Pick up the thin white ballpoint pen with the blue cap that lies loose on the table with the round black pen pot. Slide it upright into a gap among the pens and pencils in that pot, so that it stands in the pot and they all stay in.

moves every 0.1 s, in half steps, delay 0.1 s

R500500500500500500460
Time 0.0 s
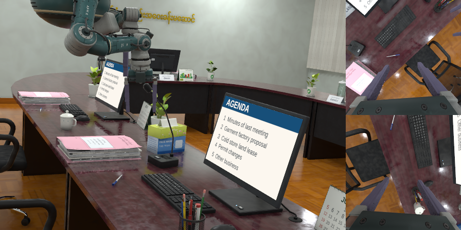C510 R480577648508599509599492506080e432518607 L462553709505600493477494403080e437500764

R493504517508500501460 L493498513
R482508544518502502460 L485496531
R468516571531504505460 L474494554
R461520590537506505500 L468492569
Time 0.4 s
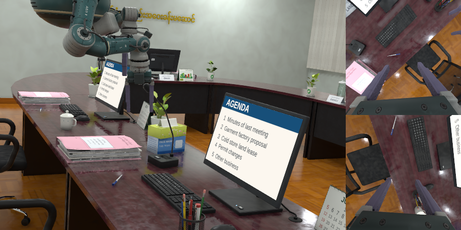C510 R478578653507598516600492505063e431519608 L461553713505600493477494403080e436500766

R458524598539508505500 L463490581
R458526602541508505500 L459490588
R456530602539508505500 L459490590
R456534604538508503500 L457490592
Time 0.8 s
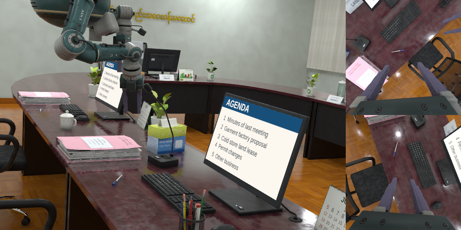C510 R470582671505591540600496499037e423523614 L453551728505600492477494403080e426498780

R455536606534510501500 L459492588
R455540604532510501500 L459492586
R456542602530510501500 L466492573
R458546600526510500500e478514552 L469492565
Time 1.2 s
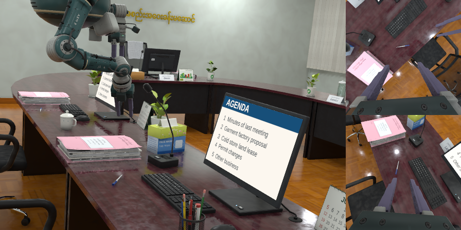C510 R461590691506580559600498492037e414526624 L446549745505600492477494403080e410493792

R461544592520508500500 L480496544
R465542581516508499500
R473534564512506499500
R478528550506506500500 L500500500
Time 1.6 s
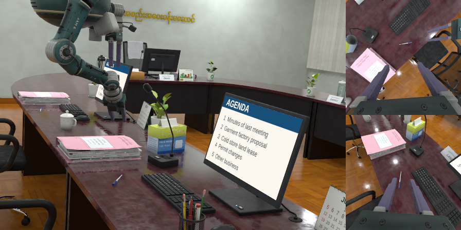C510 R454598708510572569599500486037e411529634 L442548752505600493477494403080e400490796

R489518531502504500500
R491510515
hold
hold
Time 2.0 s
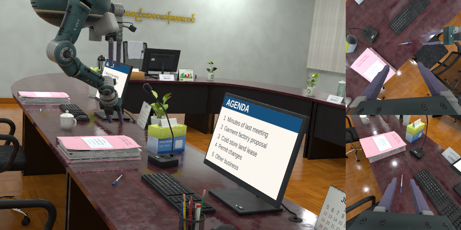C510 R452602714512570570599500484037e410530639 L442548752505600493477494403080e400490796

hold
R502506500e502506498 L500506500e500508500
R502516500e502516498 L500516500e500518500
R500528500e502530498 L500528500e500530500
R500538500e500540500 L500538500e500540500
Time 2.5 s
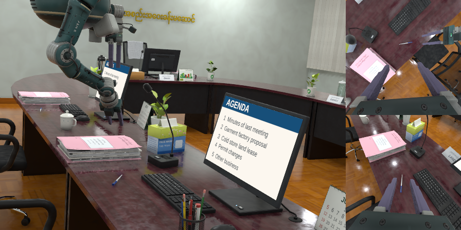C510 R452603714512570570599500484037e411531639 L442550752505600493477494403080e400491796

R500550500e502546500 L500550500e500548500
R500560500e506550501 L500560500e500552498
R500558500e506550501 L500558500e500552498
R500552500e502548500 L500552500e500548500
